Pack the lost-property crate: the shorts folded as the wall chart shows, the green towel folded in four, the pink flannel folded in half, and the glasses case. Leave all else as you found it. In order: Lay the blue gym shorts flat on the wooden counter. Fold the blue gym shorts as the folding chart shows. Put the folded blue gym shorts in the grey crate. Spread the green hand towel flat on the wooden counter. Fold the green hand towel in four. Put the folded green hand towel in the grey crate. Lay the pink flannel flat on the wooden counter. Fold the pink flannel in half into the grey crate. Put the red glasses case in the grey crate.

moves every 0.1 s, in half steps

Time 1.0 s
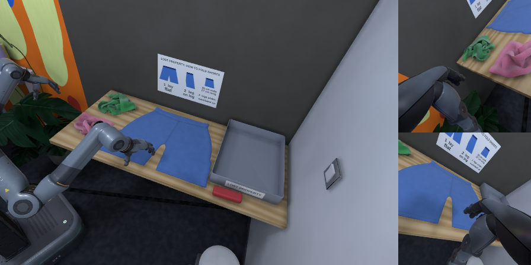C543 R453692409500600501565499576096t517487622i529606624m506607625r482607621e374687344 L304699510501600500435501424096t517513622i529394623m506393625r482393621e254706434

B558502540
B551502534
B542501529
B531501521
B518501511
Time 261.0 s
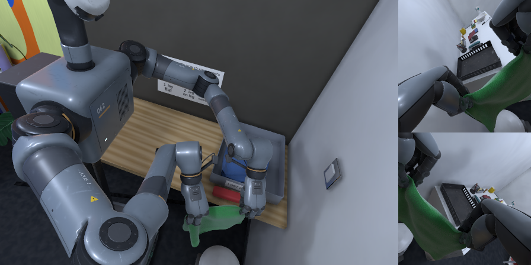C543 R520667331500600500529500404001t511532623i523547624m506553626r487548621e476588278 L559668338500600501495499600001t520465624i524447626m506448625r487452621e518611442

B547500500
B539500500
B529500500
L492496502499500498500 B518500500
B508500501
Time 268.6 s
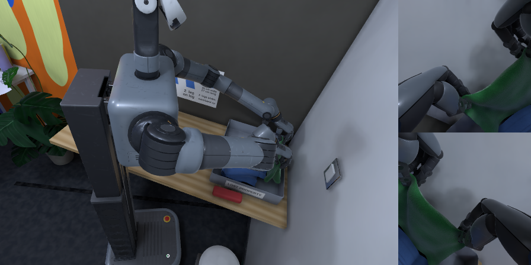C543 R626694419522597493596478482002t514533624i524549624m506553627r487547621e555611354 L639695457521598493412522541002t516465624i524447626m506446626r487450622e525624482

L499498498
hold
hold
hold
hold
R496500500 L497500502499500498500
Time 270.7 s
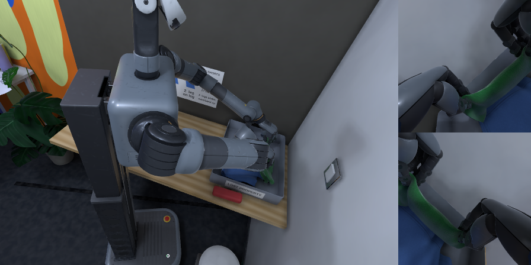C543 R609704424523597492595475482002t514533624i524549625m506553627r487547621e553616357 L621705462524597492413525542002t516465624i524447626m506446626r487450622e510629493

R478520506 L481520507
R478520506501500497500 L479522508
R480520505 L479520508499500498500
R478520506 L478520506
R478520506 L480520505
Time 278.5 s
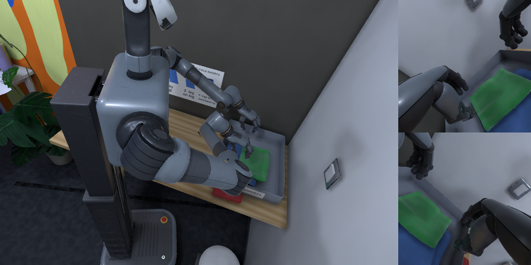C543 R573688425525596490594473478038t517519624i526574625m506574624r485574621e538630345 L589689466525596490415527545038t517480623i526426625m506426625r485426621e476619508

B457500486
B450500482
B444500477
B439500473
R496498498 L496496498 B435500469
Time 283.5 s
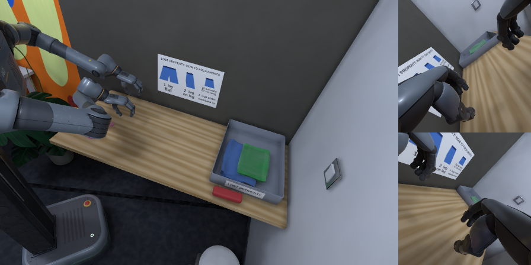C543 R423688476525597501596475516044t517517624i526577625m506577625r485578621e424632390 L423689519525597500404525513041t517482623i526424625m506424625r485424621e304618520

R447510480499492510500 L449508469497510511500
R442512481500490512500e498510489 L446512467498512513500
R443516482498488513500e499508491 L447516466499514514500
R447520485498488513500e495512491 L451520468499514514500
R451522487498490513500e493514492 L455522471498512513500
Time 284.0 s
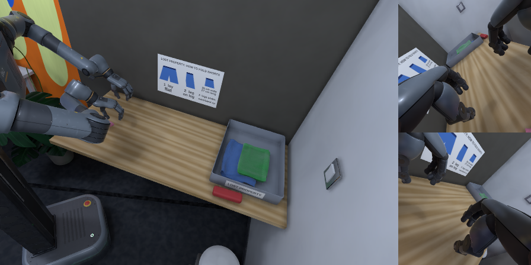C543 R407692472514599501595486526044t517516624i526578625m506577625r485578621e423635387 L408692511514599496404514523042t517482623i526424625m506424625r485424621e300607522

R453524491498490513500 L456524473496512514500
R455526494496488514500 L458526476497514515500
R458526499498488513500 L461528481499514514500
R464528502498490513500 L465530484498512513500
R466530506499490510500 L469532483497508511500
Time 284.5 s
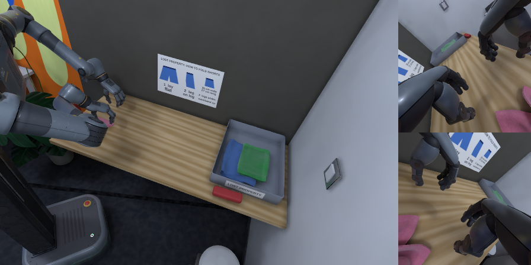C543 R396698470504600500594496535044t517516624i526578625m506577625r485578621e421638386 L397699505502600494406504533042t517482623i526424625m506424625r485424621e300603522

R467534508500492507500 L471536487500504507500
R470538508501492502500 L471544490499502503500
R473544509500492500500e481508516 L473552493
R473548509500494500500e480508517 L475556494
R479546508500494500500 L481554495
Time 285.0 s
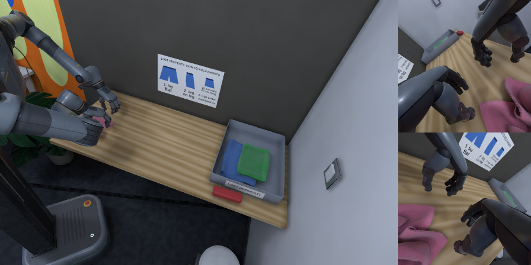C543 R388709472500600500591500542044t517516624i526578625m506577625r485578621e415641390 L390711502498600493407501536042t517482623i526424625m506424625r485424621e299609521

R482542506 L484550496
R486534504501496502500 L489538497
R491522501 L495526499
R497510499500498500500 L497514499
hold
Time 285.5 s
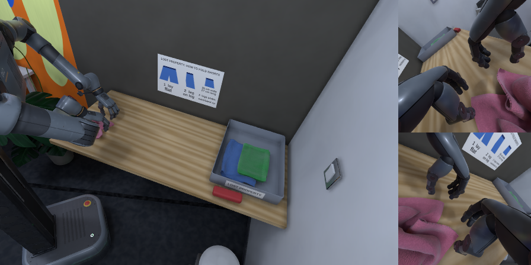C543 R384718474500600500589500545044t517516624i526578625m506577625r485578621e412644391 L386721501498600493407501536042t517482623i526424625m506424625r485424621e300614520

R500500500
hold
R500500500
R500504500 L498502501
R500508500 L497506499
R498512501 L496510500
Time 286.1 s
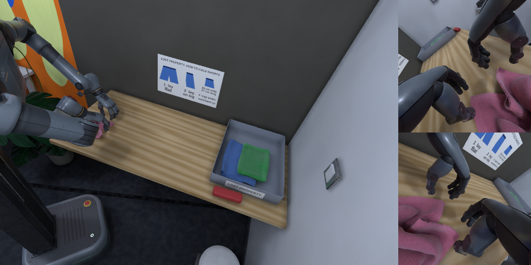C543 R384719474500600500589500546044t517516624i526578625m506577625r485578621e411644391 L386722501498600493407501536042t517482623i526424625m506424625r485424621e300615520

R498518501 L495512499
R498522501 L495516499
R501524502 L494520497
R501524502502500499500e482516492 L495520499
R500524500e479520489 L496520500
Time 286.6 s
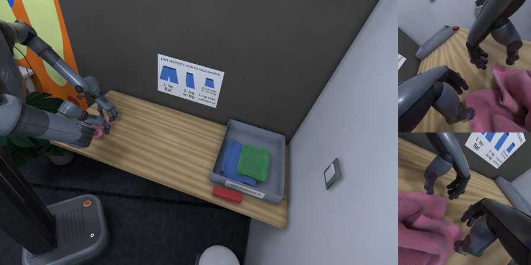C543 R384725474500600500589500546044t517516624i526578625m506577625r485578621e408646391 L384726501498600493407501536042t517482623i526424625m506424625r485424621e300617519

R499524498e481518491 L499522498
R500524500e482516492 L499524498
R500524500e482516492 L500522500
R500520500e482514492 L501518502
R499514498e484512493 L500514500
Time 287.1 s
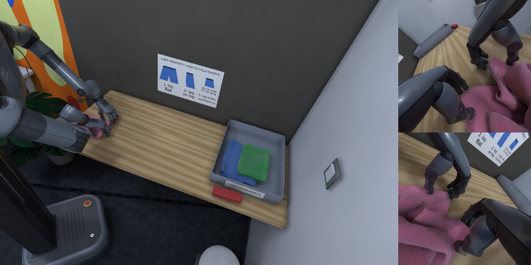C543 R384731475500600500589500546044t517516624i526578625m506577625r485578621e403651388 L384733501498600493407501536042t517482623i526424625m506424625r485424621e302621518

R500510500e487510494 L500510500
R500506500 L500506500
hold
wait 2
R500502500 L500502500
R499504498
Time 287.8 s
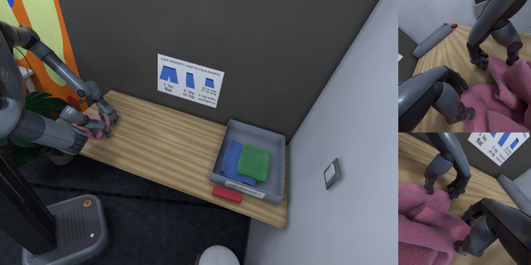C543 R384733475500600500589499546044t517516624i526578625m506577625r485578621e401652388 L384734501498600493407501536042t517482623i526424625m506424624r485424621e302622518

R499504498 L500502500
R500504500 L500504500t499500500
R500504500t500499500
L500502500501500502500
R502504499
L500504500
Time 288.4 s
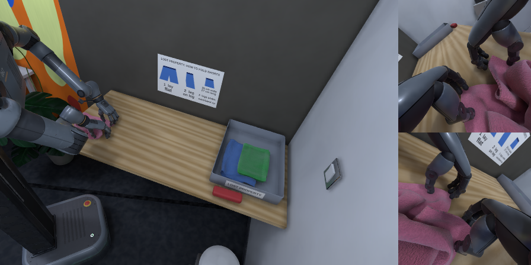C543 R384733474500600500589500546044t517517623i526578625m506577625r485578621e400652388 L384734501498600494407500536042t517482623i526424625m506424624r485424621e302622518

L500504500500500500500
Lt500500501m500500501
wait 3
Rt500499500 Lm500499500
Rt500504500i500495500m500495500r500495500 Lt500493499i500504500m500505500r500505500
hold
Rt500505500i500495500m500495500r500495500 Li500505500m500505500r500505500
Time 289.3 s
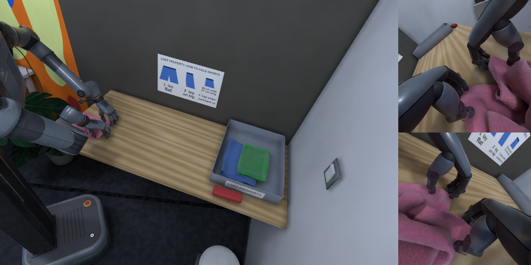C543 R384733474500600500589500546041t517517623i526575625m506575625r485575621e401652388 L384734501498600494407500536037t517480624i526426625m506427625r485427621e302623518

Ri500495500m500495500r500495500 L497504499t500496500i500504500m500505500r500505500
Rt500504500i500495500m500495500r500495500 Lt500497500i500504500m500505500r500504500
Rt500505500i500495500m500495500r500495500 Lt500496500i500504500m500505500r500504500
Ri500495500m500495500r500495500 Lt500496500i500504500m500505500r500504500
Rt500505500i500495500m500495500r500495500 L498506501t500496500i500504500m500505500r500504500
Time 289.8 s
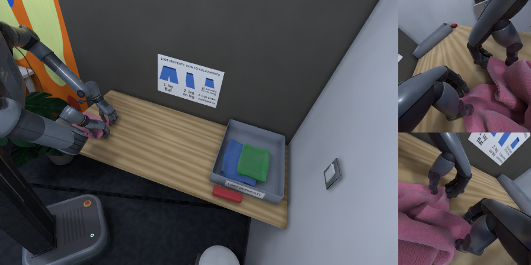C543 R383733474500600500589500546029t516521624i525567625m506566625r486567621e401652388 L384734501498600494407501536023t516474624i525433625m506435624r486434621e302623518

Rt501506500i500495500m500495500r500495500 Lt500496500i500505500m500505500r500504500
Rt501506500i500495500m500495500r500495500 L498504501t500495500i500505500m500505500r500504500
Rt501506500i500495500m500495500r500495500 Lt500495500i500505500m500505500r500504500
Rt500507500i499495500m500495500r500494500 Lt500495500i500505500m500505500r500505500
R503504501t500507500i499495500m500495500r500494500 Lt500494500i500505500m500505500r500505500
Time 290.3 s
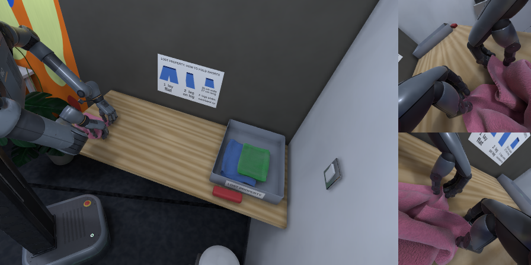C543 R383733474500600500589500546016t516526624i525559625m506558625r486559621e401652388 L384734501498600494407500536011t516469624i525440625m506443624r486441621e302623518

Rt500507500i499494500m500495500r501494500 Lt500494500i499505500m500505500r500505500
Rt501508500i499494500m500495500r501494500 Lt501493500i499506500m500505500r500505500
Rt501508500i499494500m500495500r501494500 Lt501492499i499506499m500505500r500505500
Rt501509499i499494499m500494500r500494499 Lt501496499i499508499m500506500r500505500
R503504501t501511497i499494498m500497499 Li499507499m500502499r500505500
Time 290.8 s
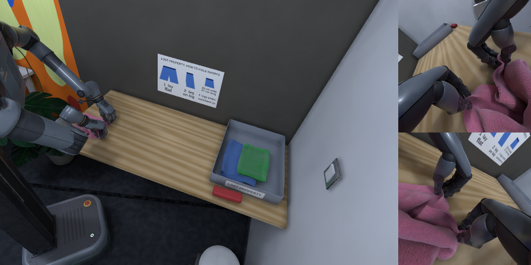C543 R383733474500600501589500546003t516532625i524552625m506552626r487549621e400652388 L384734501498600494407501536003t516467625i524446626m506448626r487449621e302622518

Rt503527490i499485494m500492496 Lt501493499i500505499m500502499
Rt505540481i498478489m500488493 Lt503478493i499509496m500506497
Rt506543477i498475487m500487492 Lt505464485i499517492m500510495r500501500
Rt506542478 L496504500t507454476i498523487m500514492
Li498522488
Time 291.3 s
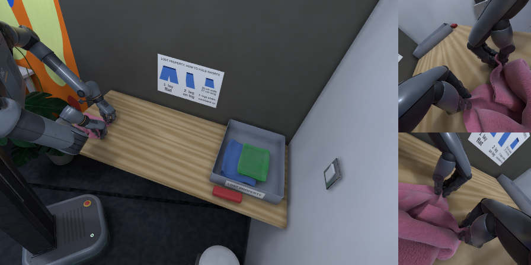C543 R384733474500600500589500546000t516537624i524551625m506550625r487547621e400652388 L384734501498600494407500536000t515465625i524450625m506449625r487452621e302622518

L498504501
Rm500489494
hold
R502504499 Lm500515492
hold
hold
L498506501
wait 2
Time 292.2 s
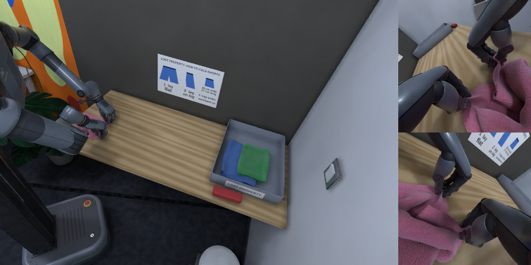C543 R384733475500600501589499546000t514539623i524551625m506549624r487547621e400652388 L384734501498600494407500536000t515463624i524448625m506448625r487452621e302622518

R502498499 L500498500
R502488499e499506491 L500490500
R502476499 L501478502
R502466499m500489494 L503468501
R504458500500502500500 L505460501
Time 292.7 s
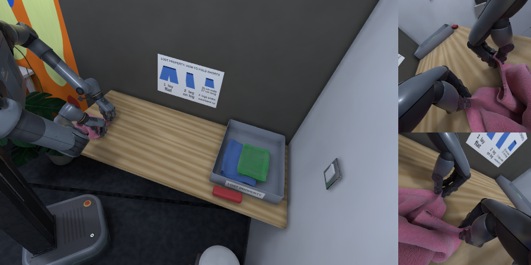C543 R384727474500600500589500545000t514539623i524551625m506549624r487547621e402653386 L385728501498600494407500536000t514463624i524449625m506448626r487452621e301620518

R506454499498504501500 L508456502
R504454500498508501500 L511456507
R503458498500512500500 L513458511
R505460497500514500500e505496504 L515458517
R505460497500516500500 L517458520
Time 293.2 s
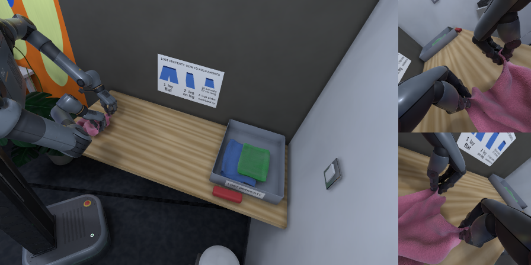C543 R386715474500600500593500537000t514539623i524551625m506549624r487547621e404652385 L388717505498600494407500536000t514463624i524449625m506448626r487452621e300612521

R504460500500516500500 L519460521498500501500
R504462500499516498500 L522460522
R505462497499514498500e507490512 L521460525
R505460497500514500500e517480518 L520460523
R506460499500516500500e519476521 L519458521
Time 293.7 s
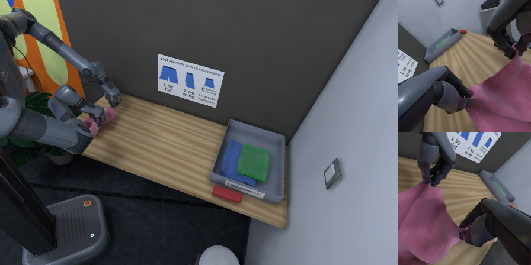C543 R387706473500600500597500524000t515539623i524550625m506549624r487547621e406650387 L393707510497600493407500536000t514463624i524449625m506448626r487452621e303605523

R506460499500516500500e518474522 L518458519
R504458500499514498500e519474524 L516458516501500497500
R504458500498512497500e517472525 L516458516500500496500
R504458500499512494500e514470524 L514458512500500496500
R504456500499512494500e514468524 L517454513500498496500
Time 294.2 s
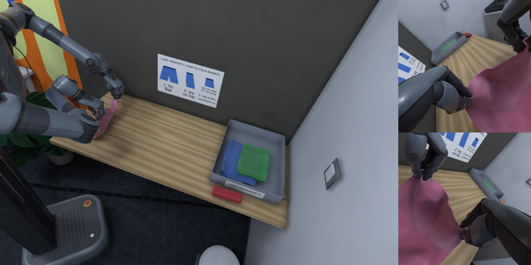C543 R388695473502600500599498512000t515539623i524551625m506549624r487547621e410642394 L398696515500600493407502535000t514463624i524449625m506448626r487452621e303599523

R506458499499512494500e514468524 L515456510500498496500
R506456499500512496500e517464525 L516456511500498493500
R507456500500512496500e526438536 L514456512500498493500
R507456500499512494500e531418544 L514454512500498496500
R507456500497512495500e525412543 L513456511500498496500
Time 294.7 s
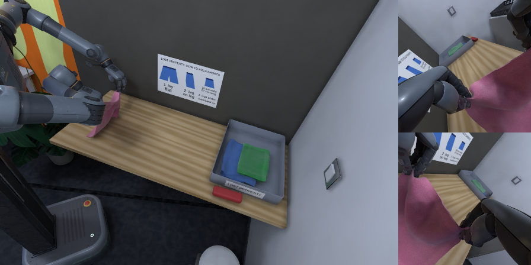C543 R390683473507600499600493500000t515539623i524551625m506549624r487547621e417628402 L402684518505600494406507533000t514463624i524449625m506448626r487452621e302593523

R504456500498512497500e517420536 L515456510501498495500
R505454501500512496500e511424531 L515454510501500495500
R507454500499512494500e504428530 L514454508499500494500
R507454500499512494500e501432525 L512452509499498494500
R505456501500510496500e497436523 L512452509500498496500
